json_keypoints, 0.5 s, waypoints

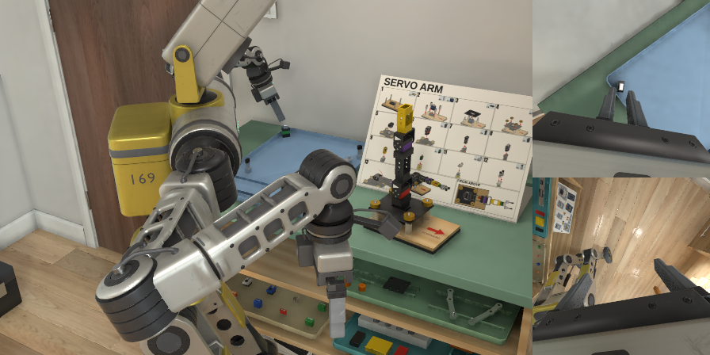R 219 -409 249, 0 0 -100, 0 -100 0, 110. L 256 730 78, 38 3 -93, 8 -100 0, 19. Base. Camera 94 -1193 876, 5 88 -46, 99 -9 -6
{"right": {"points": [219.3, -408.9, 369.2, 219.4, -343.9, 249.3, 219.4, -473.9, 249.2]}, "left": {"points": [211.2, 726.2, 189.3, 257.9, 710.3, 78.2, 254.7, 749.5, 78.2]}, "base": [0.0, 0.0, 0.000]}

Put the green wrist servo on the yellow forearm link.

{"right": {"points": [219.4, -408.9, 369.1, 219.5, -343.9, 249.1, 219.4, -473.9, 249.1]}, "left": {"points": [227.2, 724.1, 148.8, 274.2, 711.3, 37.4, 268.5, 750.2, 37.5]}}
